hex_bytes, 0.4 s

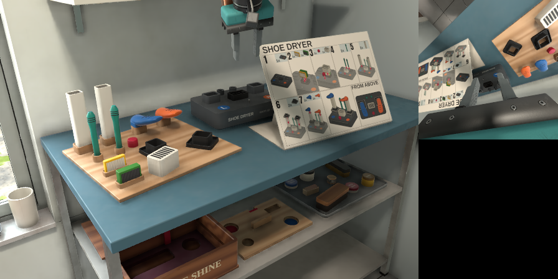R 85 194 933, 2 93 37, -96 12 -24, 40. Camera 471, -1 41 91, 100 3 0

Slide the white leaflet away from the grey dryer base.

7D17DD945A1762EA30A1F
